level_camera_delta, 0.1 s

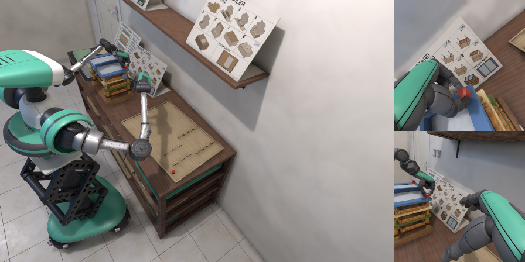R -262 799 1122, -43 77 48, 25 -41 88, 96, tips 15 -12 123, 21 106 124, 4 106 125, -13 107 122, -28 104 102. L -418 908 1458, 2 100 5, -80 5 -60, 7, tips 15 -31 124, 15 -61 125, 6 -45 63, -10 -43 56, -22 -42 51. Base. Camera 1191, 9 72 69, 99 -12 0

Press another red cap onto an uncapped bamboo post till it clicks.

R500500500t500500500i500500500m500500500r500500500l500500500 L500505500500500500493t501491498i501509497m500500500r500500500l500500500 B500500500
